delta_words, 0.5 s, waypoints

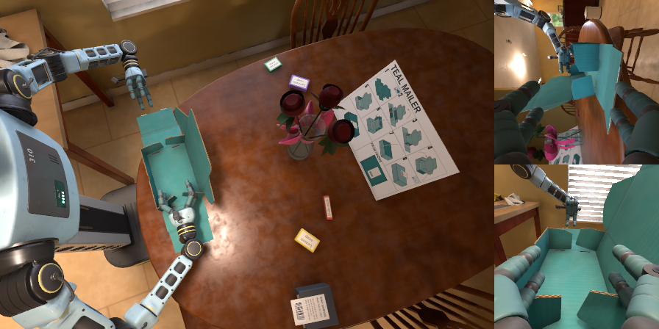R -242 980 176, -33 11 94, 94 -7 34, 82, tips 19 -49 131, 19 49 131, -19 49 131, -19 -49 131. L -401 995 537, 34 9 -94, -3 100 8, 86, tips 18 52 131, 19 -50 131, -19 -50 131, -19 51 131. Base. Camera 1825, 1 96 27, 100 -1 0

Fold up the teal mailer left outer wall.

R right 1 down 7 near 1 tipaway 1 open 1t500500500i500500500m500500500r500501501 L down 6 near 2 tipnear 1 tipright 1 open 23t500514500i500484500m500484500r500515500 B500500500
